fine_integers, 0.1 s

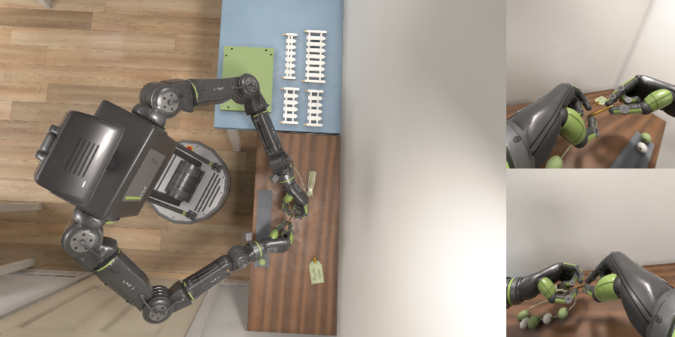R 573 65 135, 8 79 -61, 95 12 27, 0, tips 15 38 124, 17 53 125, 6 44 68, -10 42 60, -22 40 55. L 581 99 100, 23 -84 -49, -96 -11 -26, 5, tips 18 -32 107, 18 -61 108, 6 -43 74, -10 -40 66, -22 -39 60. Base. Camera 415 82 1263, -5 10 -99, 89 46 0
57251,6505,13492,-15084,-19509,-10256,0,1536,3844,12450,1655,5326,12540,625,4355,6771,-966,4176,6027,-2155,4014,5475,58081,9920,9989,16426,-17024,12103,513,1754,-3217,10678,1803,-6136,10831,609,-4325,7395,-1004,-4038,6611,-2172,-3949,5978,0,0,0

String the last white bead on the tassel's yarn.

57244,6507,13497,-15084,-19509,-10256,0,1763,4528,12261,1751,4699,12323,620,4353,6831,-973,4196,6020,-2120,4009,5492,58088,9923,9984,16428,-17023,12103,0,1753,-3700,10678,1900,-5553,10829,571,-4371,7394,-1005,-4047,6617,-2155,-3949,5983,1,2,2
